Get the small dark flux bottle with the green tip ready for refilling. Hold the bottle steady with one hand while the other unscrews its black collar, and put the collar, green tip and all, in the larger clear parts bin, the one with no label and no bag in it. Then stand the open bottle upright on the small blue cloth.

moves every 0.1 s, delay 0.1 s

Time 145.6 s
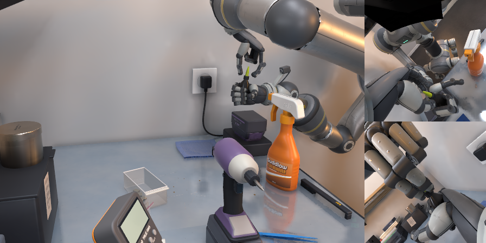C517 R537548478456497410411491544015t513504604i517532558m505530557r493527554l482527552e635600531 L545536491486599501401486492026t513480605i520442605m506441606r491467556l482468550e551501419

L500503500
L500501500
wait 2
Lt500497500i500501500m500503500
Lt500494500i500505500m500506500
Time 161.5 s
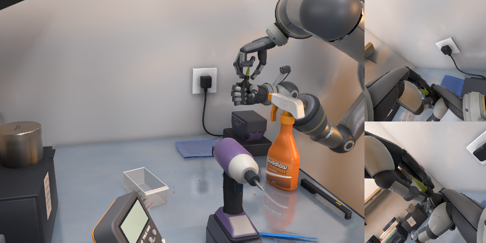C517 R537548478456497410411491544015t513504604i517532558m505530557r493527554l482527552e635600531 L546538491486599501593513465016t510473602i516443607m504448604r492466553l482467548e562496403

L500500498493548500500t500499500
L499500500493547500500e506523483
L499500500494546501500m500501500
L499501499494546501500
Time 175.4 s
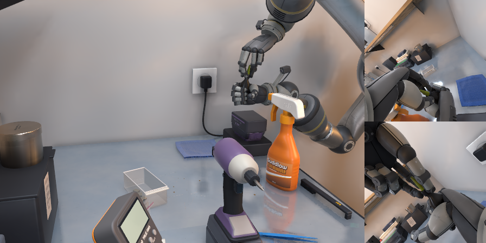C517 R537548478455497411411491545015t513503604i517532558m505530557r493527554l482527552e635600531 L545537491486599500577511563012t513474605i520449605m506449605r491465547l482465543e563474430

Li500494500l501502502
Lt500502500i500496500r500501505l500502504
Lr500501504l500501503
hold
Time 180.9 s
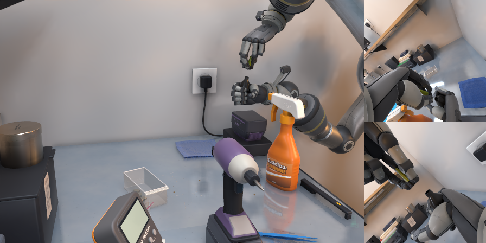C517 R537547478456497410411491544015t513504604i517532558m505530557r493527554l482527552e635600531 L545530489487599499574510567007t512470605i521453605m505449606r491464547l482465543e565473427

L465514470500485496500
L467517471500487497500e497510487
L466520472500488498500
L467521473501489498500
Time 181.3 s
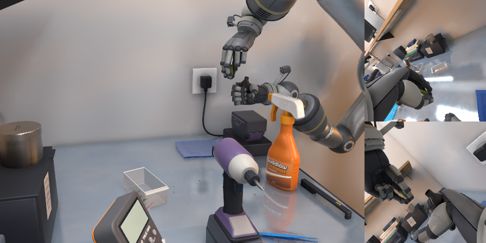C517 R537548478456497410411491544015t513504604i517532558m505530557r493527554l482527552e635600531 L530536475494600498557505582007t512470605i521453605m505449606r491464547l482465543e563479420

L467523473501490498500
L467523474500490499500
L468524474500489499500
L468525475501489499500
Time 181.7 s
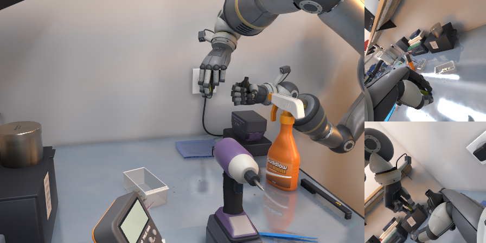C517 R537548478456497410411491544015t513504604i517532558m505530557r493527554l482527552e635600531 L515545463497600498543503590007t512470605i521453605m505449606r491464547l482465543e560485416

L468526475501489498500
L468526475501489498500
L469526476502489499500
L469526476502489499500t501487496i498506498m500508496
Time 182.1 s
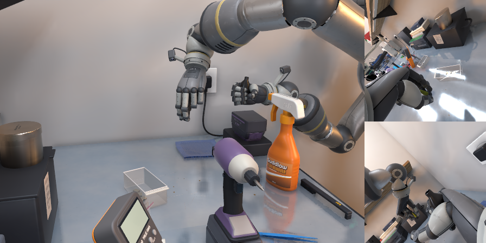C517 R537548478456497410411491545015t513503604i517532558m505530557r493527554l482527552e635600531 L501557452501600500527500596007t512470605i521453605m505449606r491464547l482465543e556492416

L469527476501488499500t501485495m500509496
L469528477501486499500t502484495i498507498
L469528478502485499500i498507497e484529517
L475524482502486499500e486529516
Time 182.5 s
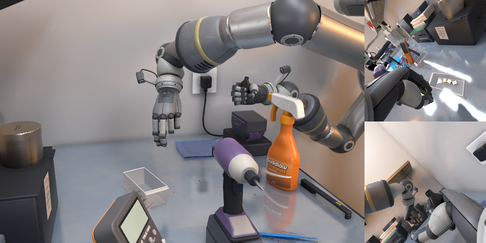C517 R537548478456497410411491545015t513504604i517532558m505530557r493527554l482527552e635600531 L487569441503600502507498600007t512470605i520453605m505449605r491464547l482465543e550501421

L483518487502488499500t501484494
L490508494501493500500
Lt501487496i499505499m500508497
Lt501489496i499504499m500507497
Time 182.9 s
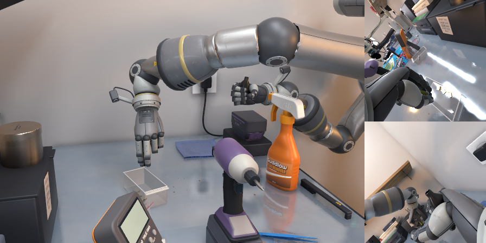C517 R537548478456497410411491545015t513504604i517532558m505530557r493527554l482527552e635600531 L479577435504600505490495599007t512470605i519453605m505449605r491464547l482465543e546511428

L500500500500500500500
Li499505498
L500501500t500488496
L501509498502496497500
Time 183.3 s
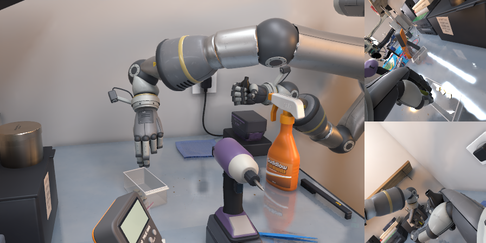C517 R537548478456497410411491544015t513503604i517532558m505530557r493527554l482527552e635600531 L479577435504600505490495599007t512471605i519452605m505449606r491464547l482465543e546511428

L502522496504490493500
L502527496504491494500
L501525498502495497500
L501518499
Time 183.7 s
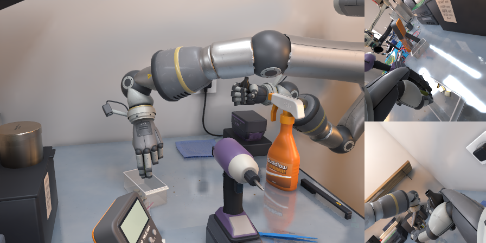C517 R537548478456497410411492545015t513504604i517532558m505530557r493527554l482527552e635600531 L479585434510599510479492597007t512471605i519452605m505449605r491464547l482465543e544517431

L500513500
L500508500
L500503500
hold
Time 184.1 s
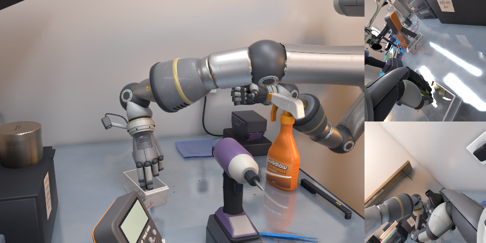C517 R537548478456497410411491544015t513504604i517532558m505530557r493527554l482527552e635600531 L480591434511599511478492597007t512471605i519452605m505449605r491464547l482465543e543521433

hold
Lt501489497
Lt500495499i500502499m500503499
Lt500500499i500499500m500499500
Lt500500499
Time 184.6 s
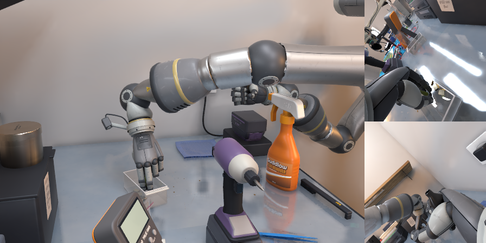C517 R537548478456497410411491544015t513504604i517532558m505530557r493527554l482527552e635600531 L480591434511599511478492597008t512471605i520453605m506449605r491464547l482465543e543522433

Lt500501500i500499500m500499500
Li500499500m500499500
Lt500502500i500498500m500498500
Lt501505500i500494500m500495500r500501501l500500501
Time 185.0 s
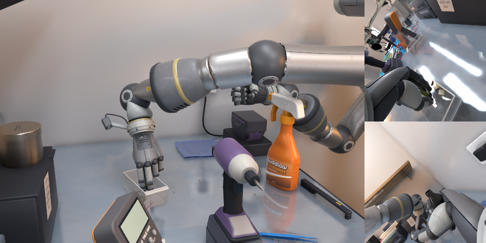C517 R537548478456497410411491544015t513504604i517532558m505530557r493527554l482527552e635600531 L480591434511599511478492597012t511473605i520451605m506447606r491464547l482465543e543522433

Lt501504500r501502503
Lt501502500m500499500r500501505l501502504
Ll501503504
L500494500r500500502l501501505
